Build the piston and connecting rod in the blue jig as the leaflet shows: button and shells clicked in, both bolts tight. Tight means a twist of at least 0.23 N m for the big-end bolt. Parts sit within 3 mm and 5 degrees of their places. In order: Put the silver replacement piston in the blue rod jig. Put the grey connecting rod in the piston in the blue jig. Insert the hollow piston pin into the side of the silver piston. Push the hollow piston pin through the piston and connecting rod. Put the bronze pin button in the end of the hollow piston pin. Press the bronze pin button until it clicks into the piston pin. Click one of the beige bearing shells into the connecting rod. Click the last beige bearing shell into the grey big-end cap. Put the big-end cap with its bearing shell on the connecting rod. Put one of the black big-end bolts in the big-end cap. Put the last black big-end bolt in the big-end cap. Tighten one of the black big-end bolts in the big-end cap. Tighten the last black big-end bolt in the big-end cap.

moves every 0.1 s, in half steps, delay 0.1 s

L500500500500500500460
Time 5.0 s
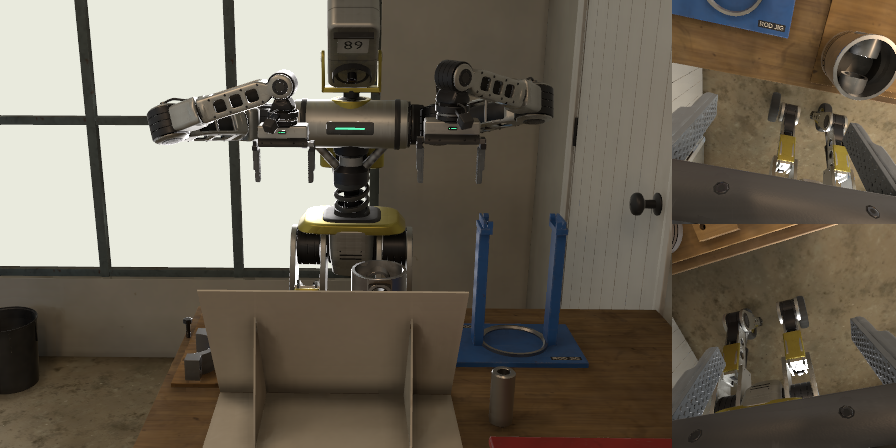C518 R472619692500600500400500505110e405588703 L561609653500600500400500505110e613575699

L496504501500488500460
L490510501501468502465
L480516501503446503500
L473520502503426503500
L470524505504414502500
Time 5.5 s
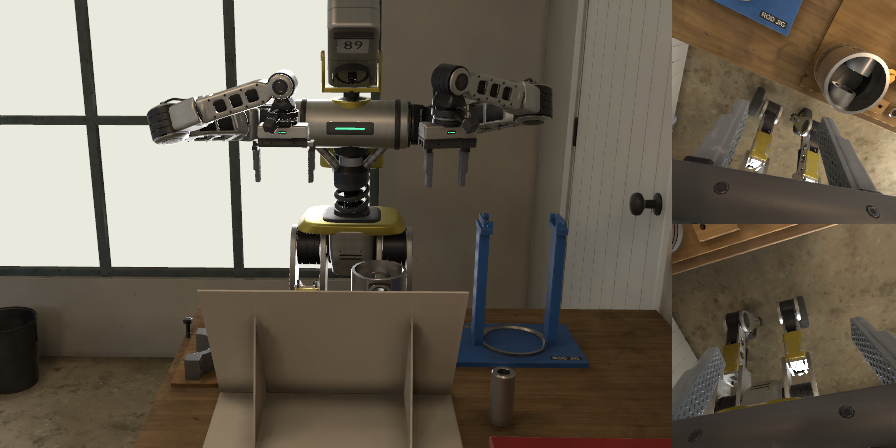C518 R472619692500600500400500505110e405588703 L558612653499600501403499475060e612575698

L470524505504410502500e490494495
L473524505506410500500e489492494
L473520505507410499500e488494492
L474522504506410498500e485492492
L474522504505412496500
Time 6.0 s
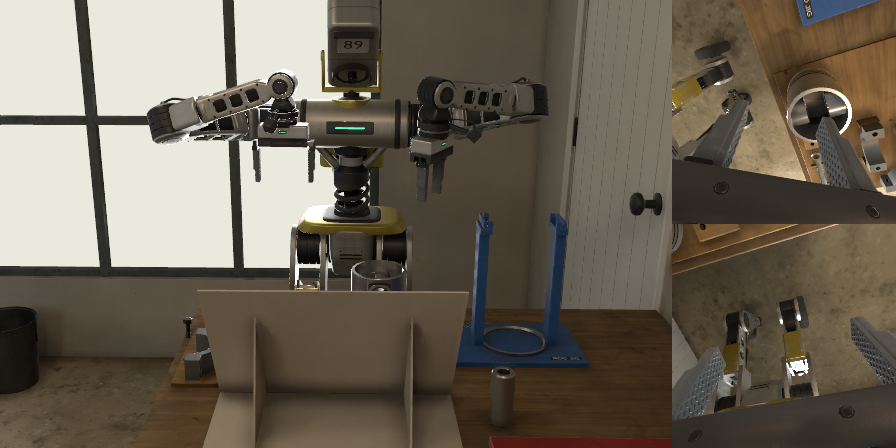C518 R472619692500600500400500505110e405588703 L549619655497600504463503407060e608574695

L476520505506412495500
L477520504506410495500
L477522504505410496500
L477522504503410495500
L477522504503410495500e482486495
